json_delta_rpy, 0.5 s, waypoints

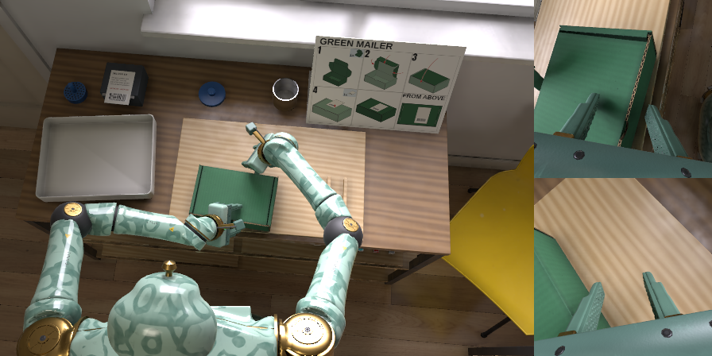R 606 -128 66, 26 40 -88, 83 -55 0, 51. L 412 -86 79, 37 -45 -81, -89 9 -45, 60. Base. Camera 48 -162 1516, 32 -1 -95, -1 -100 0

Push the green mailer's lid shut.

{"right": {"position": {"x": 5.2, "y": -1.1, "z": 26.3}, "rotation": {"roll": 0.0, "pitch": -0.4, "yaw": 0.0}}, "left": {"position": {"x": 0.3, "y": 3.6, "z": 22.6}, "rotation": {"roll": 0.5, "pitch": 0.4, "yaw": 0.0}, "grip": 0.52}, "base": {"forward": 0.0, "left": -0.1, "turn_left": 0.0}}
